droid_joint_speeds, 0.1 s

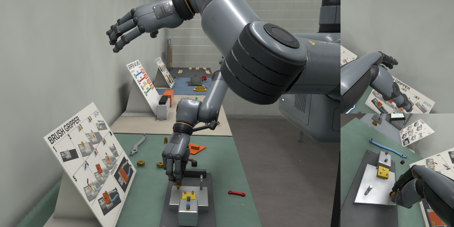R joints 42 78 -76 133 51 -31 15, 424 -111 69, -1 2 -100, 47 88 2, 6, tips 17 34 124, 24 57 125, 6 56 125, -14 43 56. L joints 77 57 -33 119 -127 89 -54, 540 2 500, 49 -68 -55, -80 -60 4, 96, tips 17 13 122, 29 -106 123, 6 -107 125, -18 -107 121. Torso joints 685. Base. Camera 444 855 505, 1 -97 -23, -100 -1 0

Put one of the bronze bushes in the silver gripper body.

[-0.05, -0.08, -0.02, -0.08, -0.08, 0.01, 0.02, 1.00, 0.000, 0.000, 0.000, 0.000, 0.000, 0.000, 0.000, 0.000, 0.000, 0.000, 0.000, 0.000, 0.00, 0.00, 0.00, 0.00, 0.00, 0.00, 0.00, 0.00, 0.000, 0.000, 0.000, 0.000, 0.000, 0.000, 0.000, 0.000, 0.000, 0.000, 0.000, 0.000, 0.000, 0.000, 0.000, 0.00]
